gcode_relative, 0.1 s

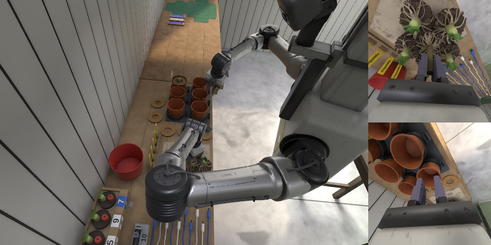R 442 -253 191, 13 0 -99, -99 10 -13, 22. L 382 160 162, 0 0 -100, -85 53 0, 13. Base. Camera 243 640 956, 23 -61 -76, -91 -42 6

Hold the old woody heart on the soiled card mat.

T1 G91 G1 X-6.0 Y20.6 Z-4.5 A2.3 B0.3 C-0.4 S32.0
T2 G91 G1 X0.0 Y0.0 Z0.0 A-0.1 B-0.2 C-6.6 S0.0
